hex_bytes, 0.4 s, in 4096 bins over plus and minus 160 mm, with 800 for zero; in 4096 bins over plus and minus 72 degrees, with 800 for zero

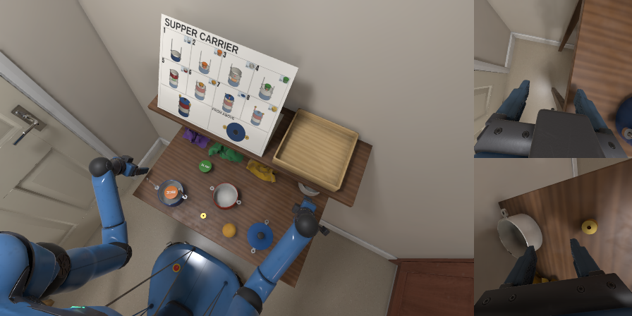R 296 968 203, 24 85 47, -41 53 -75, 59. L -438 992 386, 19 91 38, 89 0 -47, 80. Base. Camera 1037, 2 92 40, 100 -2 0

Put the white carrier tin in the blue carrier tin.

7FA5FC9A97EF8078155F5800800800800800800262800800800
